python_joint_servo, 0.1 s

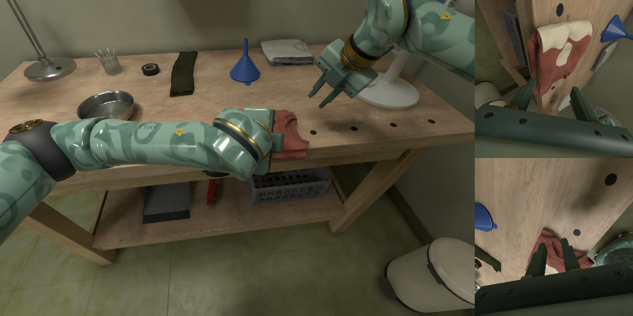R joints 99 42 -78 87 -124 94 63, 630 -203 978, 31 21 -93, -65 -66 -37, 27. L joints 85 14 -82 118 61 -103 29, 506 -68 957, 69 -35 -63, 66 -6 75, 63. Torso joints 249. Base. Head 0 50. Camera 182 0 1279, 64 0 -77, 0 -100 0
right.servo_j([1.734, 0.728, -1.369, 1.524, -2.171, 1.633, 1.095])
right.gripper.move(0.027)
left.servo_j([1.489, 0.242, -1.438, 2.056, 1.062, -1.800, 0.499])
left.gripper.move(0.063)
torso.move(0.249)
base.move(0.000, 0.000, 0.000)
head.move(0.001, 0.873)

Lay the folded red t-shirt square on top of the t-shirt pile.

right.servo_j([1.744, 0.730, -1.392, 1.557, -2.211, 1.590, 1.015])
right.gripper.move(0.029)
left.servo_j([1.458, 0.219, -1.503, 2.078, 0.915, -1.819, 0.513])
left.gripper.move(0.064)
